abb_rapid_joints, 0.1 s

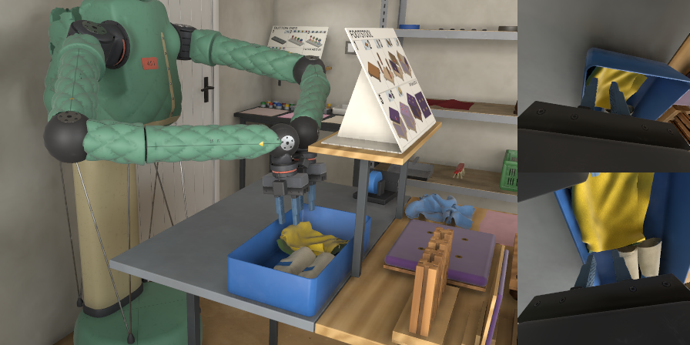R joints 60 50 -71 98 65 -83 -44, 819 -308 897, 14 0 -99, 99 0 14, 30. L joints 82 9 -101 81 77 -68 -16, 819 -192 897, 13 -12 -98, 99 -1 13, 23. Torso joints 762. Base. Camera 1311 -1423 1385, -44 85 -28, 88 47 2
T_ROB_R: MoveAbsJ [60.3,49.8,-70.6,98.0,64.8,-83.0,-44.2], vmax, fine, tool0;
T_ROB_R: g_MoveTo 30.4;
T_ROB_L: MoveAbsJ [81.8,9.0,-100.7,80.8,77.4,-67.8,-15.7], vmax, fine, tool0;
T_ROB_L: g_MoveTo 22.7;
Set_torso [762.0];
Set_base [0.0,0.0,0.0];

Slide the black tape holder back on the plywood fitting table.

T_ROB_R: MoveAbsJ [60.5,52.0,-69.8,102.6,61.8,-81.3,-41.8], vmax, fine, tool0;
T_ROB_R: g_MoveTo 40.4;
T_ROB_L: MoveAbsJ [84.6,10.0,-102.2,85.4,73.3,-66.9,-10.7], vmax, fine, tool0;
T_ROB_L: g_MoveTo 39.7;
